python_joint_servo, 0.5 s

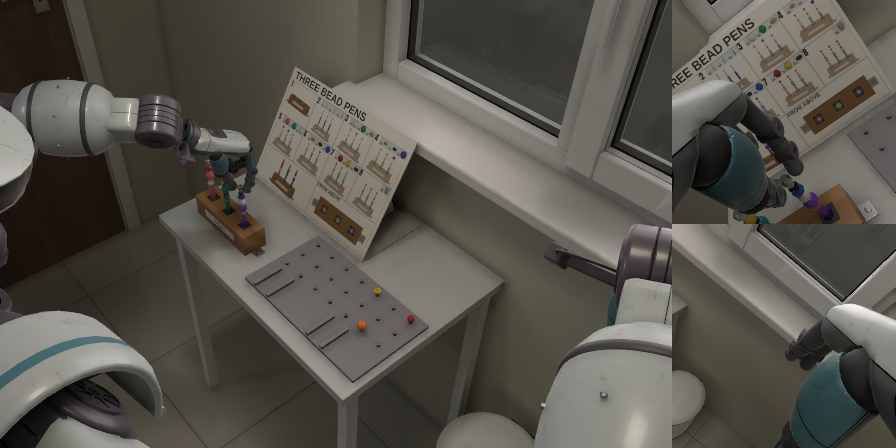R joints 63 103 -20 109 95 -64 16, 594 -582 1175, -1 0 -100, 100 0 -1, 119, tips 21 -14 152, 30 130 154, 6 130 155. L joints 95 65 -76 115 47 -53 47, 741 262 893, 12 -2 -99, -96 24 -12, 0, tips 8 -50 153, 37 -69 154, 9 -55 88. Torso joints 418. Base. Camera -16 -640 1823, 57 47 -67, 64 -77 0
right.servo_j([1.094, 1.794, -0.353, 1.909, 1.663, -1.124, 0.283])
right.gripper.move(0.119)
right.move_thumb(0.021, -0.014, 0.152)
right.move_index(0.030, 0.130, 0.154)
right.move_middle(0.006, 0.130, 0.155)
left.servo_j([1.659, 1.127, -1.333, 2.008, 0.819, -0.928, 0.813])
left.gripper.move(0.000)
left.move_thumb(0.008, -0.050, 0.153)
left.move_index(0.037, -0.069, 0.154)
left.move_middle(0.009, -0.055, 0.088)
torso.move(0.418)
base.move(0.000, 0.000, 0.000)

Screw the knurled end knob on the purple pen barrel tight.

left.gripper.move(0.003)
left.move_thumb(0.022, -0.044, 0.152)
left.move_index(0.024, -0.074, 0.154)
left.move_middle(0.009, -0.055, 0.087)
